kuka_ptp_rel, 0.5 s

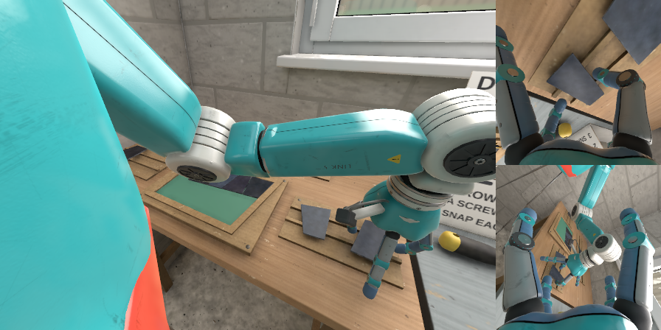R joints 19 27 -18 100 116 -85 2, 335 -90 206, -35 93 -7, 89 36 27, 126, tips 0 -73 123, 72 0 123, 0 72 123, -72 0 123. L joints 34 13 -44 96 -156 105 167, 423 100 26, 17 7 -98, -37 93 1, 54, tips 0 34 123, 96 0 109, 0 -34 123, -96 0 109. Torso joints 468. Base. Head 54 34. Camera 128 71 313, 49 67 -57, 81 -59 0

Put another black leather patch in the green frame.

L: PTP_REL {A1 -0.24, A2 -0.09, A3 -0.40, A4 -1.53, A5 -0.34, A6 -1.66, A7 -0.33}
L: GRIP(54.4)
